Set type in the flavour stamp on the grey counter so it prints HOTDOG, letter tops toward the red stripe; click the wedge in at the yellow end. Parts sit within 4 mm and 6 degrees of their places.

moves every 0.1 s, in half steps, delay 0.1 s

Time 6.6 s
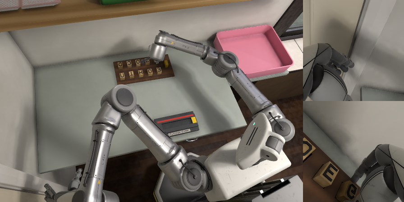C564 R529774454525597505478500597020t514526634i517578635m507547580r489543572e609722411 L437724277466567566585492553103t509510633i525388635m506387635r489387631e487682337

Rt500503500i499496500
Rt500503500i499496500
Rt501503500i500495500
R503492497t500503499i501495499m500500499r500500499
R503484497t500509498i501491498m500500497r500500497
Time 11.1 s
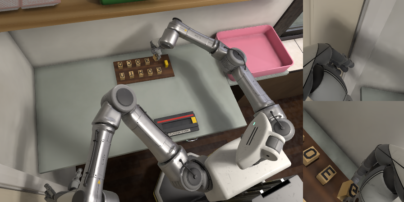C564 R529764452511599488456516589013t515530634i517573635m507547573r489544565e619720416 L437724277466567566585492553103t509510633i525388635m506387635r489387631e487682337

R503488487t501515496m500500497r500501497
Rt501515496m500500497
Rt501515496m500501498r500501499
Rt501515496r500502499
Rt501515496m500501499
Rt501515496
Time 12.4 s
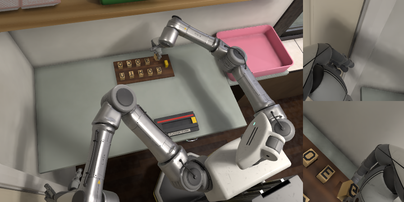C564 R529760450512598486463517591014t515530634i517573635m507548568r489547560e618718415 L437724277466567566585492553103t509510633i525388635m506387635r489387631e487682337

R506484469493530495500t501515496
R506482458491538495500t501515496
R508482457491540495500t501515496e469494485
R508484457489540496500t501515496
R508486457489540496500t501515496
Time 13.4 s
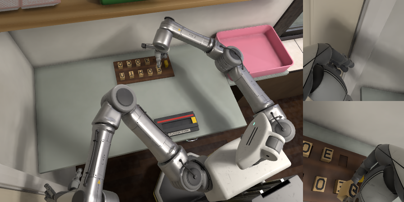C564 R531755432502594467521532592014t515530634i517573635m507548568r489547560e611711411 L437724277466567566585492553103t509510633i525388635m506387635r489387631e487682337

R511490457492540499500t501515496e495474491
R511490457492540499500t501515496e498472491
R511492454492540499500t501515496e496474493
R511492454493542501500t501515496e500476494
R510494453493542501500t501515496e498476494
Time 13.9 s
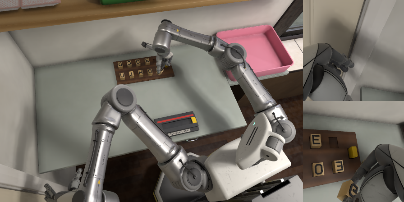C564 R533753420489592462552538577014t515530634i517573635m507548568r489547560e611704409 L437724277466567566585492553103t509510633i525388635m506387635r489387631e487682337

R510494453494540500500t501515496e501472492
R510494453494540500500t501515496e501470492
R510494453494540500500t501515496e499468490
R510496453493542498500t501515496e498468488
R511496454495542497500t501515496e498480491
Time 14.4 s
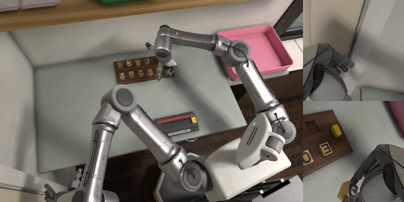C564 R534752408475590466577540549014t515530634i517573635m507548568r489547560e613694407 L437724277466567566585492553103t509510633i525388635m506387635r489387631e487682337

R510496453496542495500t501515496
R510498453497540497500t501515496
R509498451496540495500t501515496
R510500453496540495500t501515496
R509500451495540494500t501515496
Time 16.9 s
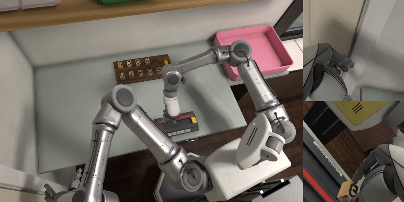C564 R541760352476597490532499405014t515530634i517573635m507548568r489547560e619703413 L437724277466567566585492553103t509510633i525388635m506387635r489387631e487682337

R503514485t500515496
R503506495497506503500t500515496
Rt500515496
Rt500515496
Rt500515496
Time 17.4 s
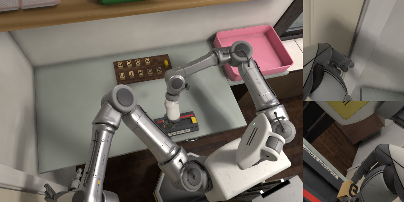C564 R541763349475596489523495403014t515530634i517573635m507548568r489547560e620705414 L437724277466567566585492553103t509510633i525388635m506387635r489387631e487682337

R503514500t500515496
R501532502t500515496
R500536500499500498500t500515496
R500528500t500515496
R500520497t500515496
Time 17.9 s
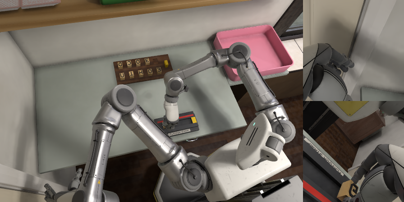C564 R541769350476596488523494403014t515530634i517573635m507548568r489547560e619709415 L437724277466567566585492553103t509510633i525388635m506387635r489387631e487682337

R500514497501500502500t500515496
R500508497t500514496
R502506499t500515496
Rt500515496
Rt500515496
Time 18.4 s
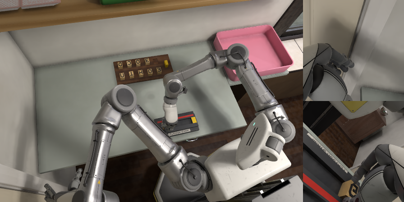C564 R540772350475596489523495403014t515530634i517573635m507548568r489547560e619711415 L437724277466567566585492553103t509510633i525388635m506387635r489387631e487682337

Rt500514496
Rt500514496
Rt500512497i502488497
R502500499498500501500t500504499i501495499
Rt500499500i500501500
R504498499500500503500
Rt500499500
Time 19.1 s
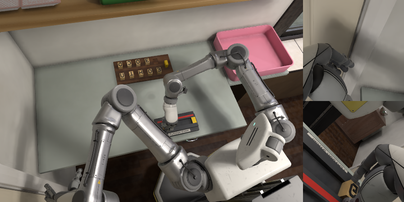C564 R540772350474596489523495403016t515529634i517575636m507548568r489547560e619711415 L437724277466567566585492553103t509510633i525388635m506387635r489387631e487682337

Rt500499500i500501500
R502498499t500497500i500502500
R502492499t499493500i500506500m500499503r500499503
R502484499t499493500m500499507r500497506
R503470497m500498508r500497507
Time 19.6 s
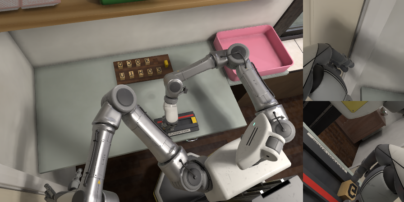C564 R540771350474596489523495403023t514524634i517579636m507548569r489546562e619711415 L437724277466567566585492553103t509510633i525388635m506387635r489387631e487682337

R503460497m500499508r500498507
R502468499m500500505r500499505
R503486500m500501503
Rm499501502r500500502
hold
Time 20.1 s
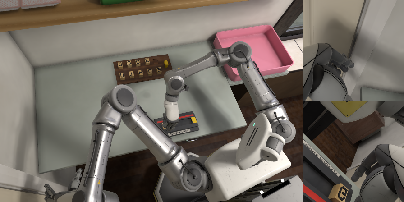C564 R540765350474596489523495403027t514521634i517581636m507547579r489543570e620707415 L437724277466567566585492553103t509510633i525388635m506387635r489387631e487682337

Rm500500501
hold
R500492503503494497500
R496482514508482494500
R494474524512472493500
R493476526516466494500
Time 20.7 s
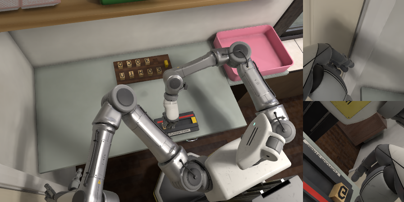C564 R540763351476597489528496404027t514521634i517581636m507547580r489543571e618705413 L438724277466567566585492553103t509510633i525388635m506387635r489387631e487682337

R493480529517464496500
R494484531517464496500
R494486531516464497500
R494488531517464499500
R494488531517464499500
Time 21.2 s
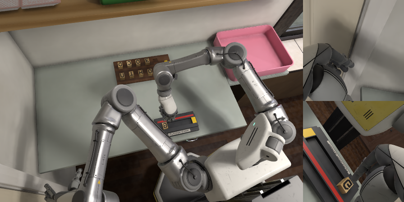C564 R538758360482598496559507419027t514521634i517581636m507547580r489543571e607698405 L437724277466567566585492553103t509510633i525388635m506387635r489387631e487682337

R496488532518464500500
R496490532518462500500
R496492532518462500500
R496492532517464501500
R494492534517464501500
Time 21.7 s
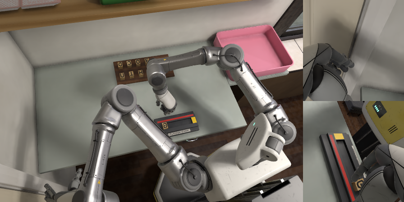C564 R536756368482598504581517445027t514521634i517581636m507547580r489543571e601693400 L437724277466567566585492553103t509510633i525388635m506387635r489387631e487682337

R496492535515462503500
R496494532515462503500
R497494534517462504500
R496496535515462506500
R496496535514462504500
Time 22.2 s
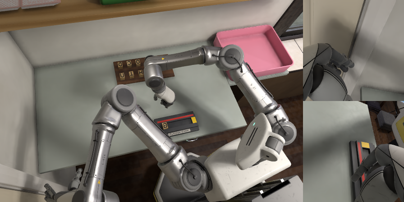C564 R534755377477597509593525473027t514521634i517581636m507547580r489543571e600690397 L437724277466567566585492553103t509510633i525388635m506387635r489387631e487682337

R496496535514464504500
R496496535514464504500
R497498537512462505500
R497498537511462504500
R497498537511462504500
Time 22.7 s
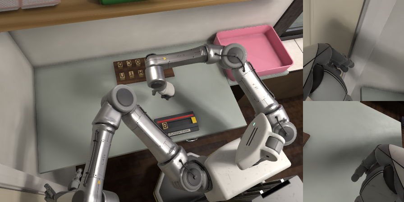C564 R531755386470595510595529508027t514521634i517581636m507547580r489543571e601686396 L437724277466567566585492553103t509510633i525388635m506387635r489387631e487682337

R496500535513462503500
R496500535514462504500
R496500535514464504500
R497500537511464504500
R497502537511462504500
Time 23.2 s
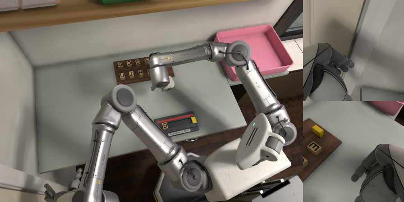C564 R529755397464593508584529546027t514521634i517581636m507547580r489543571e606683398 L437724277466567566585492553103t509510633i525388635m506387635r489387631e487682337

R495502538513462503500
R496504535514464504500
R496504535514464504500
R496504535512464505500
R497506537512464505500
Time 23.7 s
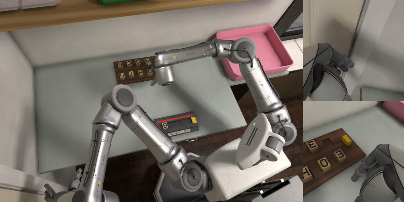C564 R527756405459591505566525571027t514521634i517581636m507547580r489543571e611683401 L437724277466567566585492553103t509510633i525388635m506387635r489387631e487682337

R498506535514464504500
R498508535515462506500
R497508534514462507500
R497508534512464508500e532506520
R496508535512464508500
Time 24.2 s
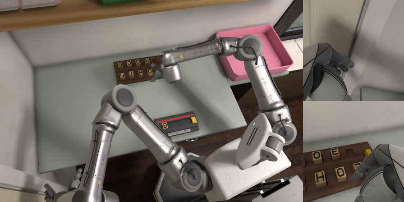C564 R525758415455589501537518591027t514521634i517581636m507547580r489543571e619684406 L437724277466567566585492553103t509510633i525388635m506387635r489387631e487682337

R497510534513464510500
R497514534513464510500
R497514534512464511500
R497514537510464512500
R497516534512464514500
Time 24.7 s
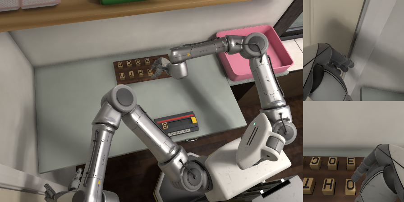C564 R523762424448585494501508600027t514521634i517581636m507547580r489543571e630688413 L437724277466567566585492553103t509510633i525388635m506387635r489387631e487682337

R497518531510468512500
R499520524506474510500
R500518518505482509500
hold
R504502502500498503500
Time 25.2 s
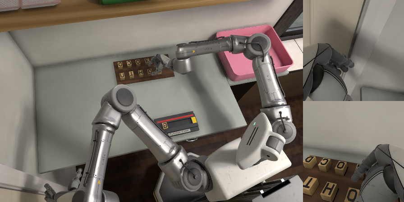C564 R521767431444582487478500597027t514521634i517581636m507547580r489543571e637695417 L437724277466567566585492553103t509510633i525388635m506387635r489387631e487682337

R503496497
hold
R502498499
hold
hold
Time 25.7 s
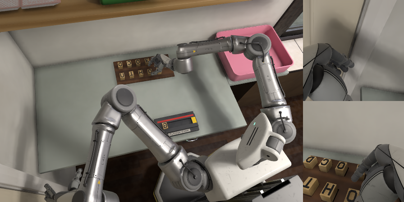C564 R521767431443581487477500597027t514521634i517581636m507547580r489543571e637695417 L437724277466567566585492553103t509510633i525388635m506387635r489387631e487682337

R503498500
hold
hold
R502500499
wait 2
R503508503
R502522509
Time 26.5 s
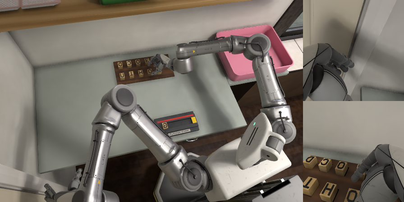C564 R521767431443581487477500597027t514521634i517581636m507547580r489543571e637696417 L437724277466567566585492553103t509510633i525388635m506387635r489387631e487682337

R501530507
R503528503t500501500i499498500
R502518499t501505500i500494500
R503510497i500494500
Rt501504500i500494500
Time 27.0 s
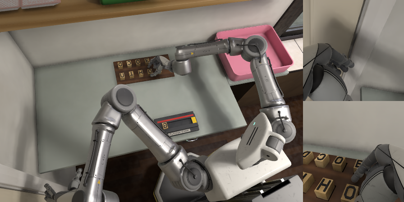C564 R521774433443581487477500597025t514522634i516579636m507547580r489543571e636699418 L437724277466567566585492553103t509510633i525388635m506387635r489387631e487682337

Rt501504500i500494500
Ri500494500
Rt501504500i500493500
Rt500503500i500495499
Rt500508498i501491497m500500498r500500498
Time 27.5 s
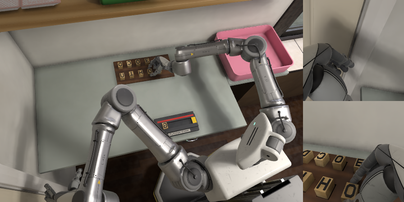C564 R521774432443581487477500597017t515526634i516572636m507547580r489543571e636700418 L437724277466567566585492553103t509510633i525388635m506387635r489387631e487682337

R502490499t501514496i502486495m500500496r500500497
R502480499t501515496r500500497
R503456500t501516496i502486496m500500497r500500497
R504438499t501516496m500500497r500500497
R503450497t501516496m500500497r500500497e504472492
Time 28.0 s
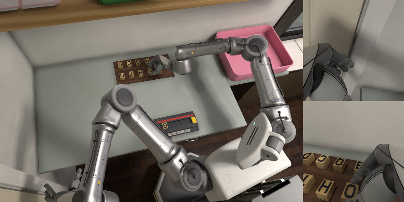C564 R521768433443581487477500597015t515527634i516570635m507547576r489544567e637696417 L437724277466567566585492553103t509510633i525388635m506387635r489387631e487681337

R503478497t501515496m500500497r500500497
Rt501515497m500500497r500501497
Rt501515497m500500497r500501497
R503496497t501515497m500500497r500501497
R509488477t501516496m500500497r500501498
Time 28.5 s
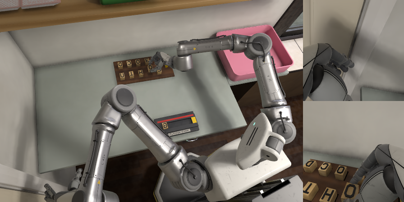C564 R521764432443581487477500597015t515527634i516570635m507547571r489544563e637694417 L437724277466567566585492553103t509510633i525388635m506387635r489387631e487682337

R517478449t501516496m500501497
R527474420t501515496r500502499
R534474401t501515496
R537480388t501515496e501464486
R537486385499498498500t501515496e494466484
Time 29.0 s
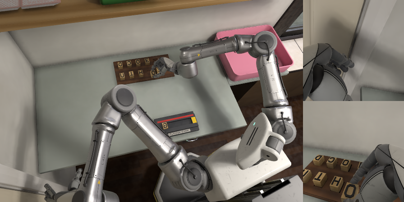C564 R526760418443581487478500597016t515527634i516570635m507548568r489547560e640688415 L437724277466567566585492553103t509510633i525388635m506387635r489387631e487682337

R537490385t501515496e486470483
R537494385t501515496e480474483
R538496384t501515497e469476482
R538500384t501515497e459480479
R537504385497498497500t500515496e451482476
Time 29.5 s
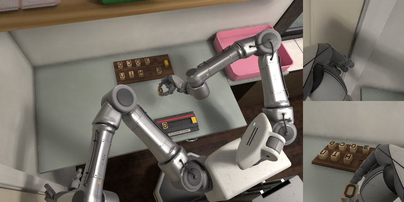C564 R535757389443581487477500597015t515527634i516570635m507548568r489547560e636680411 L437724277466567566585492553103t509510633i525388635m506387635r489387631e487682337

R536510384t501516496
R537514385t501516496
R538518387t500515496
R532520405t500515496
R523522428t500515496e432506466
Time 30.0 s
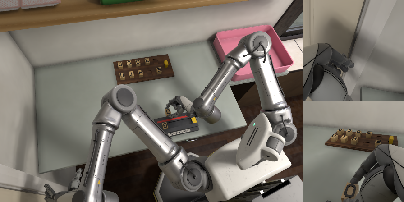C564 R544760361444582485476501597015t515528634i516570635m507548568r489547560e620677403 L437724277466567566585492553103t509510633i525388635m506387635r489387631e487682337

R513516460t500515496
R507506484t500515496
Rt500515496
Rt500515496
R502500499t500515496
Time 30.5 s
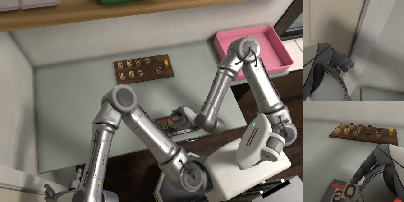C564 R547763351444582485476501597015t515527634i516570635m507548568r489547560e610677398 L437724277466567566585492553103t509510633i525388635m506387635r489387631e487682338

R500514500t500515496
R500530500t500515496
R500532500t500515496
R499524498t500515496
R500518500t500515496
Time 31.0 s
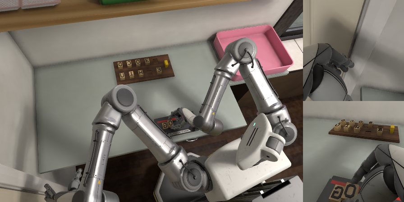C564 R547769352444582485476502597015t515527634i516570635m507548568r489547560e607682398 L437724277466567566585492553103t509510633i525388635m506387635r489387631e487682337

R500514497t500515496
R500510497t500515497
R502506499t500515496
R502502499t500515496
Rt500515496
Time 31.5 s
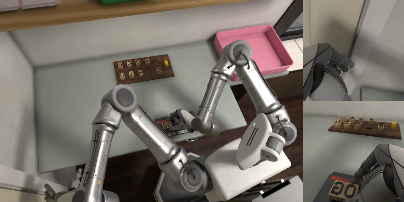C564 R546772351444582485476501597015t515527634i516570635m507548568r489547560e605684398 L437724277466567566585492553103t509510633i525388635m506387635r489387631e487682337

Rt500515496
Rt500515496
Rt500512497i502488497
Rt500505499i501496499
R502498499502500499500t500499500i500501500
hold
Rt500499500
Ri500501500
Rt500498500i500502500
R503492500t499493500i500508500m500499503r500499503
R503484500t499492500i500508500m500499507r500499505
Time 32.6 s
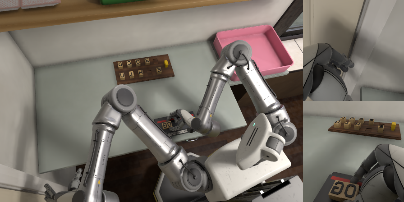C564 R546772351445582486476501597019t514525634i516573636m507548568r489547560e605684398 L437724277466567566585492553103t509510633i525388635m506387635r489387631e487682337

R503470497t499495500m500498508r500499506
R501458502t500501500i500502500m499499508r500499506
R482458528498500501500m499500505r500499505
R458466559m500501504r500498504e556486526
R442476583500500503500e554498530
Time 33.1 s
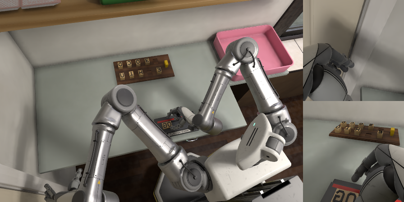C564 R544764353445582486476501597027t514520634i516581636m507546578r489545569e611679399 L437724277466567566585492553103t509510633i525388635m506387635r489387631e487682337

R435482591e544508528
R434488592r500500501e535516526
R432488593
R432490593
R434494592
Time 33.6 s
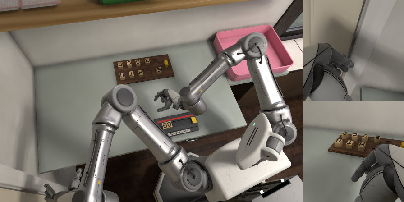C564 R527760376444582485476501597027t514521634i516581636m507547580r489544571e621680405 L437724277466567566585492553103t509510633i525388635m506387635r489387631e487682337

R434498592501502502500
R434500595
R432500593e482532507
R432502593e474536503
R434504592e467542501
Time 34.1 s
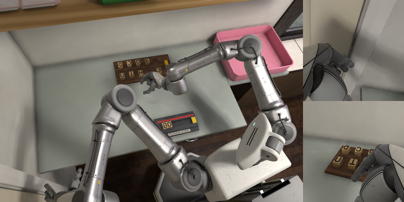C564 R507760402445582486477501597027t514521634i516581636m507547580r489544571e618689408 L437724277466567566585492553103t509510633i525388635m506387635r489387631e487682337

R434508592
R434510592
R434512592
R433514591
R434518589503502503500
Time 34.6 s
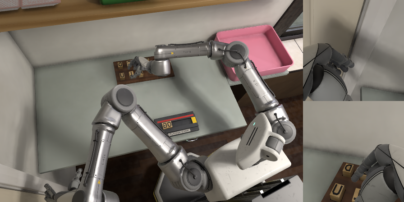C564 R491762423445582485476502597027t514521634i516581636m507547580r489544571e610700408 L437724277466567566585492553103t509510633i525388635m506387635r489387631e487682337

R445522575
R460522555
R479514531
hold
hold
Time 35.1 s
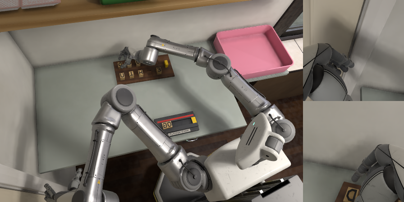C564 R478767440445582486477501597027t514521634i516581636m507547580r489544571e597716402 L437724277466567566585492553103t509510633i525388635m506387635r489387631e487682337

hold
hold
hold
hold
R505498496
hold
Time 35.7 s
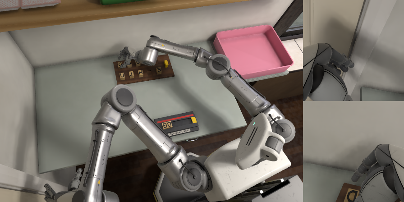C564 R478767441444582487477500597027t514521634i516581636m507547580r489544571e597716402 L437724277466567566585492553103t509510633i525388635m506387635r489387631e487682337

hold
hold
R503510503
R501524507
R501530507
R501526502t500501500i500498500
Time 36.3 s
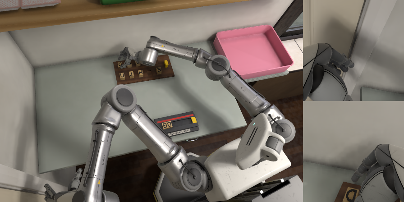C564 R478771442444582487477500597027t514521634i516581636m507547580r489544571e596719402 L437724277466567566585492553103t509510633i525388635m506387635r489387631e487682337

R504516499t501504500i500494500
R505508496
Rt501504500i500494500
Rt501503500i500494500
Rt501503500i500494500
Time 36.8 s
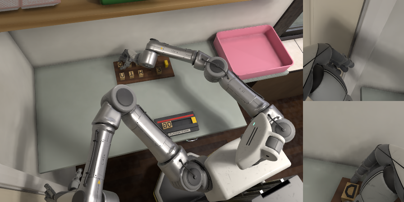C564 R478774442444582487477500597019t514525634i517574636m507547580r489544571e596720402 L437724277466567566585492553103t509510633i525388635m506387635r489387631e487682337

Rt501503500i500494500
Rt500502500i500496499
R504496499t500508498i501492497m500500498r500500498
R504490499t501513497i502487496m500500496r500500497
R503478497t501515496i502487496r500500497
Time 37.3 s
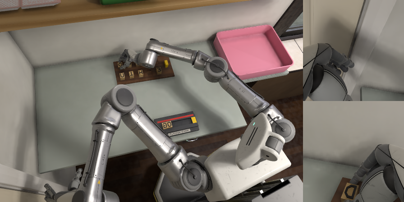C564 R478774442444582487477500597017t514526634i516570635m507547580r489544571e596720401 L437724277466567566585492553103t509510633i525388635m506387635r489387631e487682337

R503454497t501515496i502486496m500500497r500500497
R503438497t501514497m500500497r500500497
R506452498t501514497m500500497r500500497
R505478496t501514497m500500497r500500497
Rt501514497m500500497r500501497
